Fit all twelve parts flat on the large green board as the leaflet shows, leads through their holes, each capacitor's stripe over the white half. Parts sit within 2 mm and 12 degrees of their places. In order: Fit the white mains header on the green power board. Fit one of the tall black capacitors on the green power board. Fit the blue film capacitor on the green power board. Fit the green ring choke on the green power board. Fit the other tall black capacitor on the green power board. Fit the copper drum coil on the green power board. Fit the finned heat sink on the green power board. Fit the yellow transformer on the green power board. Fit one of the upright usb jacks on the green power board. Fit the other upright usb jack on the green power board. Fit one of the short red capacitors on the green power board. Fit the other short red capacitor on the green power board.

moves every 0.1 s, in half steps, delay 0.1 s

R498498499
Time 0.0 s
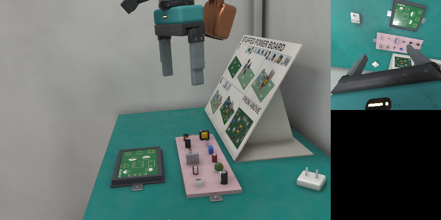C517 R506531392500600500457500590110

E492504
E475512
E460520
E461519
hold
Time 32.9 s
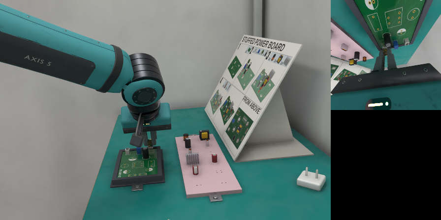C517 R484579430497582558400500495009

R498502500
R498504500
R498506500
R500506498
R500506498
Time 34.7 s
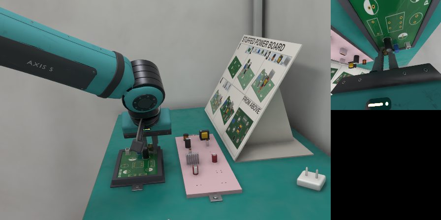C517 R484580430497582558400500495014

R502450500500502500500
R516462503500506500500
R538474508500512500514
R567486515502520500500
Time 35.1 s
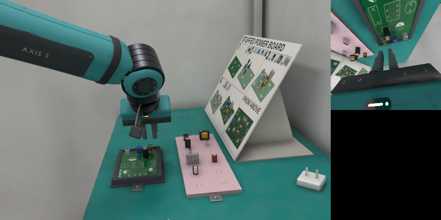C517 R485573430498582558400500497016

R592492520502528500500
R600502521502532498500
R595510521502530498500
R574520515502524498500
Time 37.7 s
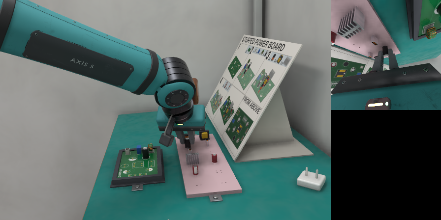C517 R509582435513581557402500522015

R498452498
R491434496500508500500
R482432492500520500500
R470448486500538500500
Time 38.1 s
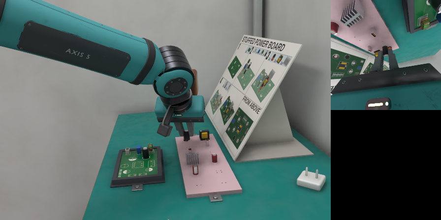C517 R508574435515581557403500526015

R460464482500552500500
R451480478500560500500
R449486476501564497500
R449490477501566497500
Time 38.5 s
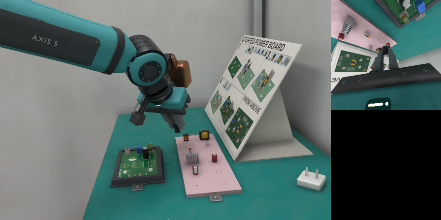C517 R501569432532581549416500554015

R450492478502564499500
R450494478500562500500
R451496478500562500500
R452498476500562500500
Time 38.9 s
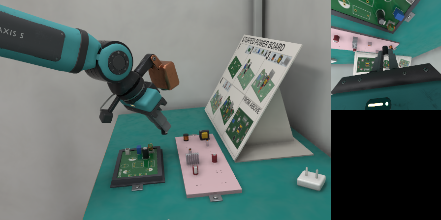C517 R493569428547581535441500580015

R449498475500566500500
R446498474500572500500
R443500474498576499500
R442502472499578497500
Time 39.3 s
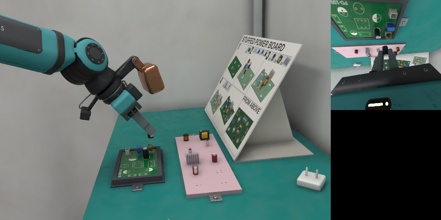C517 R484569424557581514476500597015

R445504474500572498500
R451508475500564500500
R463512481500550500500
R473514487498536502500
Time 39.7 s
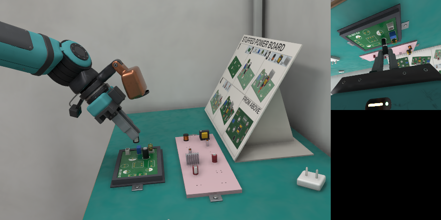C517 R476571421559581493513500599015

R483522492
R491532495498510502500
R495532497500504500500
R497526497
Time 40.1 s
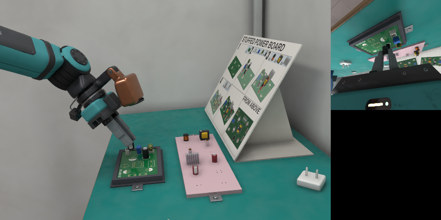C517 R474575420557581487522501598015

R499516496
hold
R500502498
hold
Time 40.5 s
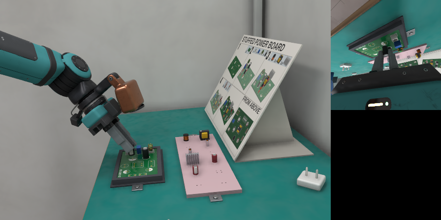C517 R474578420557581487522500598015

hold
R500500498
R500504498
R500506498500502498500
R500506498
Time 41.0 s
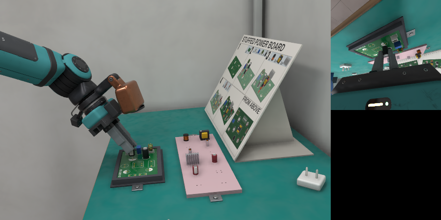C517 R474578420558581487522500598015

R498506498
R500506498500500500500
R500506498
R500506498
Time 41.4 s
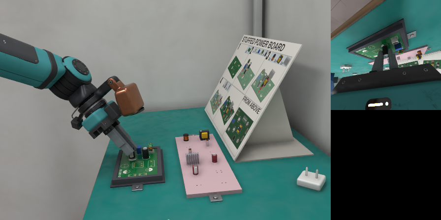C517 R474580420558580486523501597015

R500504498
hold
hold
R500500498500500500510
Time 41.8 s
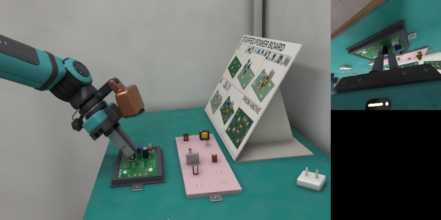C517 R474581420558580486523500597015

R500500498500500500505
hold
hold
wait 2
R498478499
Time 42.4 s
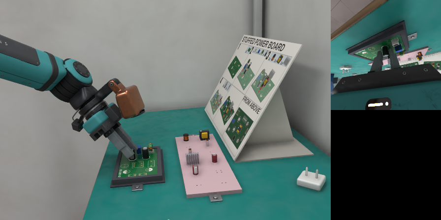C517 R474581420558580486523501597020

R498460499
R500450498
R502454500
R512468508500494500500
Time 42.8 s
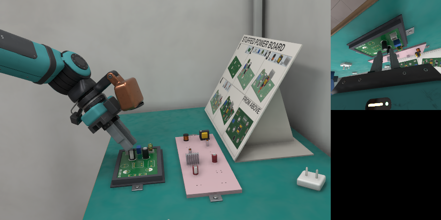C517 R474575420558580486522501597020

R527476518500488500507
R549482536500478500500
R570486551500470500500
R586488564502462500500
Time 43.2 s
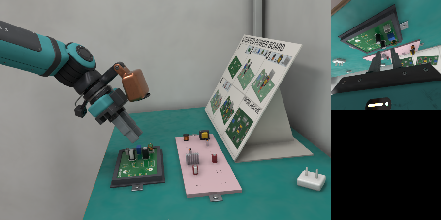C517 R481572425559581492512501599027

R595490571502458500500
R599494575502456500500
R601500575502456500500
R592510567502458498500
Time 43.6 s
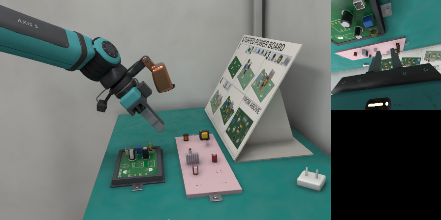C517 R497571438558581506488501599027

R580518558502464498500
R557524543502474498500
R538526529502482499500
R521518514
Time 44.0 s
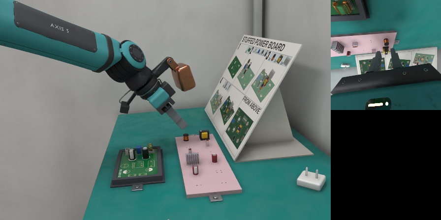C517 R508575446556581516472500596027

R509508505
R503502499500498500500
hold
hold
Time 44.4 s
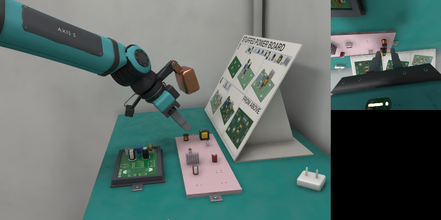C517 R509577447556581518470500595027

hold
R498512499
R498528499
R499534497
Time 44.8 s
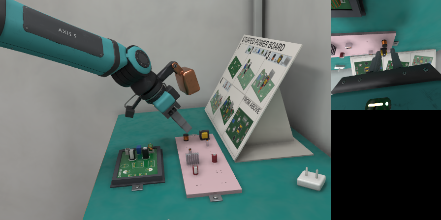C517 R509579447556581518470500595027

R499530497
R499520497
R499514497
hold
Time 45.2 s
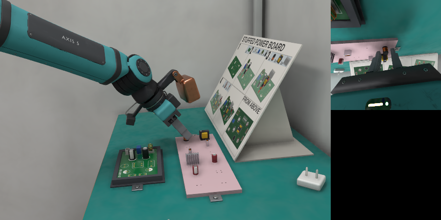C517 R509583447556581518470500595027

hold
hold
R499498497500500500482
hold
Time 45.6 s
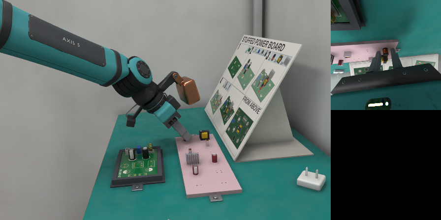C517 R509584447556581518470500595026

hold
hold
hold
R499496497500500500495
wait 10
R501474498
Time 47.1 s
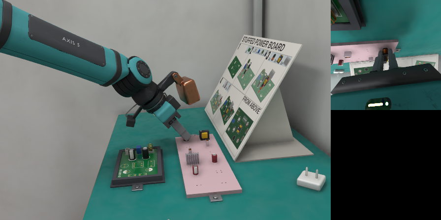C517 R509584447556581518470500595014

R497450495
R486432485
R468432469
R443442448
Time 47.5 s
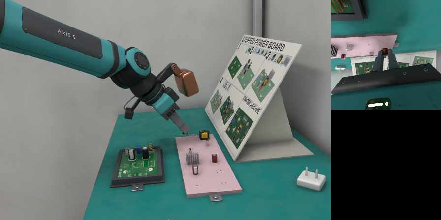C517 R507575445556581518470500595014

R422456429
R404472412
R393484403
R388494397
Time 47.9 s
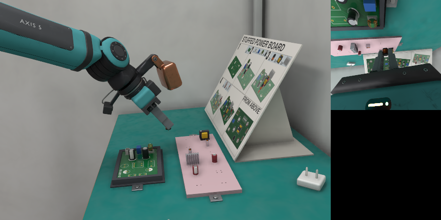C517 R493570432556581518470500595014

R388502397
R398512406
R412518421
R433520441
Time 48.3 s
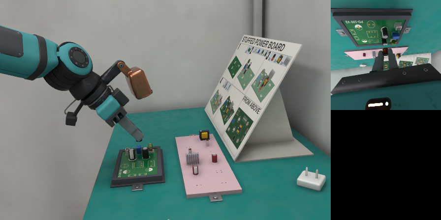C517 R476571417556581518470500595014

R454520460
R474526477
R489534490
R495532496
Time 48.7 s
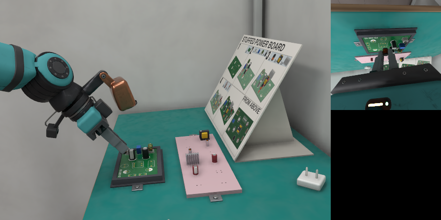C517 R470576412556581518470500595014

R499524497
hold
hold
hold
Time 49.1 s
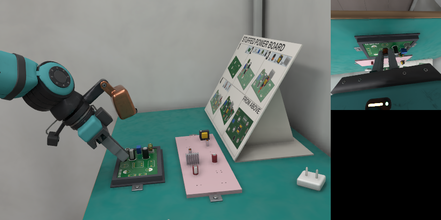C517 R470579412556581518470500595014

hold
R498504499
R498508499
R498508499
R498506499
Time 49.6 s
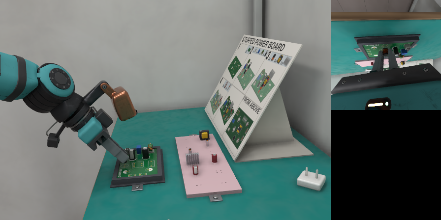C517 R470580412556581518470500595014

R498506499
R498506499
R498508499
R498508499
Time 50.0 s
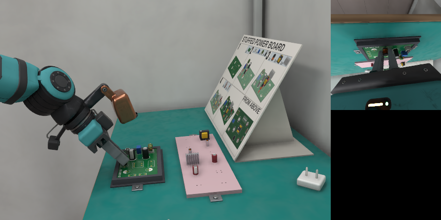C517 R470582412556581518470500595014

hold
hold
hold
R501498498500500500510
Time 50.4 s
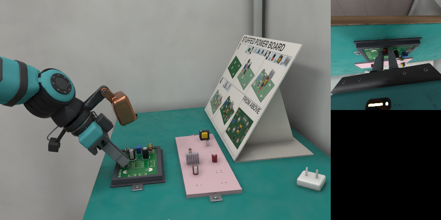C517 R470582412556581518470500595014

R501498498500500500505
hold
R498498499
hold
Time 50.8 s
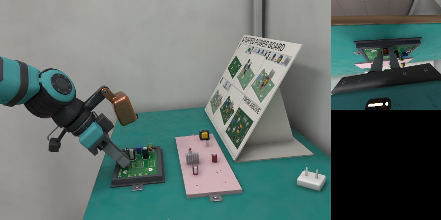C517 R470583412556581518470500595019

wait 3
R499478497
R503460499
R520446498500504500500
R543448497500508500506
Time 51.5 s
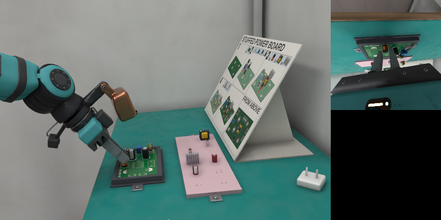C517 R471578412556581517470500595019

R576460497500514500500
R606472496500520500500
R630484495499524502500
R642496494500526502500
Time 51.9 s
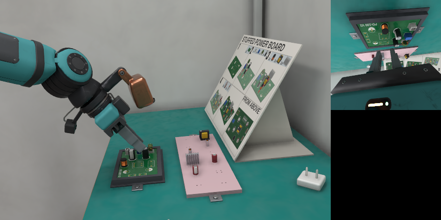C517 R486573412557581512479500598025

R637506492500526502500
R619514492500522500500
R590518494500518498500
R561518496500512498500
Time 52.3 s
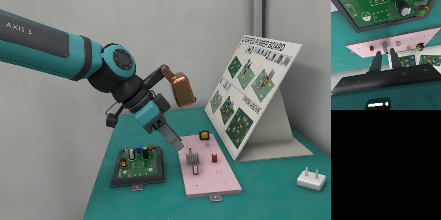C517 R507575411557582504492500600025

R532512499
R514504499
hold
hold
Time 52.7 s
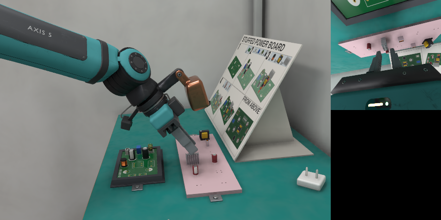C517 R511576411557582503495500600025

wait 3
R498498500
hold
R498498500
hold
hold
R498506498
R498516498
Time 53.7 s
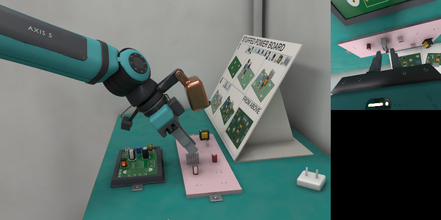C517 R511577411557582503495500600025

R498522498
R498522500
R498518500
R498514498
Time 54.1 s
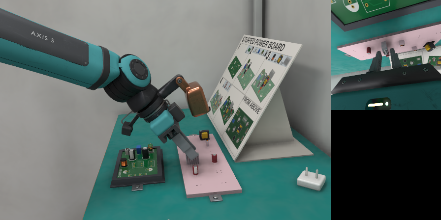C517 R511581411557582503495500600025

hold
hold
hold
R500498500500500500483
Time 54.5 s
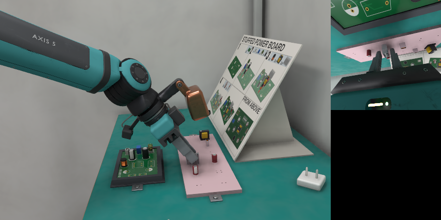C517 R511582411557582503495500600025

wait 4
R498496498500500500496
hold
hold
hold
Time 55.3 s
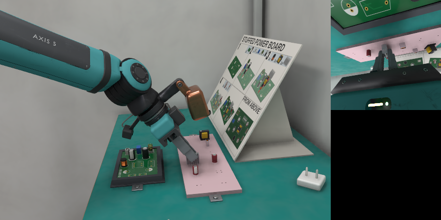C517 R511582411557582503495500600012

hold
R498476498
R498452498
R492434500500490500500
R486432499500480500500
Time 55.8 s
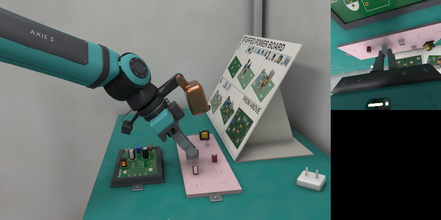C517 R510576411557582503494500600012

R478448501500462500500
R470468501500448500500
R465484501500438500500
R463490502502432500500
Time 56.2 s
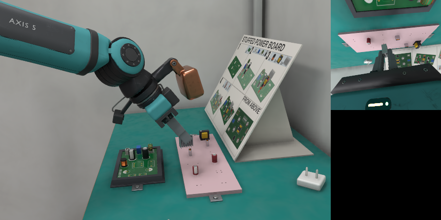C517 R506570411554582517469501595012

R460492501503430499500
R460494502503428499500
R459494504503428499500
R459496503502428501500
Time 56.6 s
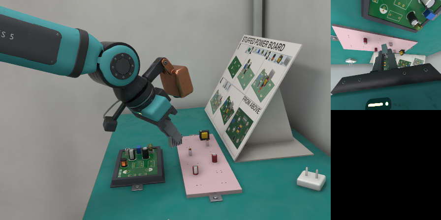C517 R500569412543582537434501575012

R458498503502426501500
R456498503500424500500
R455500504500424500500
R454500504501422502500
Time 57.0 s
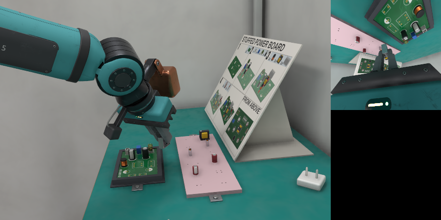C517 R493570412525582552409501542012

R458502504501428502500
R463506502501434502500
R470510503500448502500
R478514501500464502500
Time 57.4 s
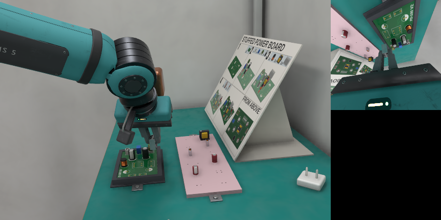C517 R487571413504582557400501505012

R486520501500478502500
R492530498
R496532498
R498528498
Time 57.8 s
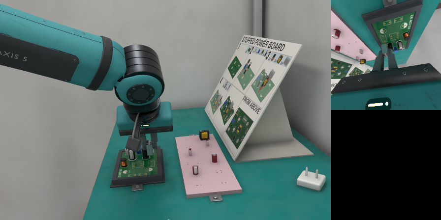C517 R485575413497582557400500496012

R498518500
hold
hold
hold
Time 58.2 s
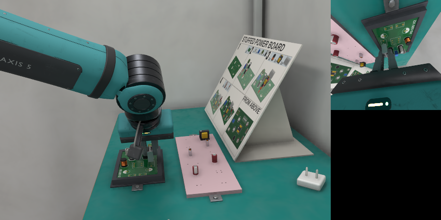C517 R485578413497582557400500496012

hold
R498500498
R498504498
R498506498
R498506498
R498506500
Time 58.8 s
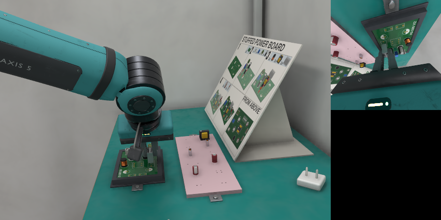C517 R485579413497582557400500495012

R498506500
R498506500
R498508498
hold
